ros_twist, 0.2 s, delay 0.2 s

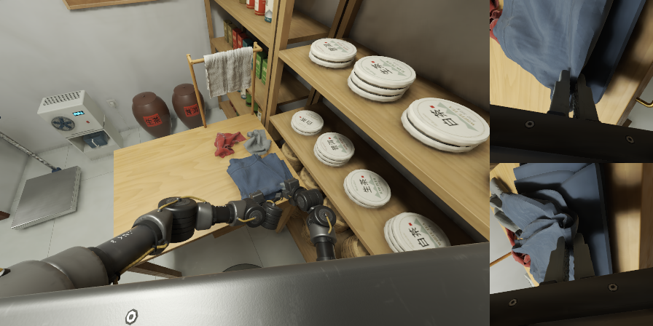R 516 -231 860, 68 20 -71, -68 -20 -71, 8. L 470 -76 859, 68 19 -71, -68 -20 -70, 6. Base. Head -6 54. Camera 123 -7 1628, 58 -6 -81, -10 -100 0

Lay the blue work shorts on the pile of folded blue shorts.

right_twist: {linear: {x: -0.022, y: -0.015, z: -0.009}, angular: {x: 0.00, y: 0.00, z: 0.00}}
right_gripper: {position: 0.004}
left_twist: {linear: {x: -0.021, y: -0.016, z: -0.011}, angular: {x: 0.00, y: 0.00, z: 0.00}}
left_gripper: {position: 0.005}
cmd_vel: {linear: {x: 0.000, y: 0.000}, angular: {z: 0.00}}
head: {pan: 0.00, tilt: 0.00}
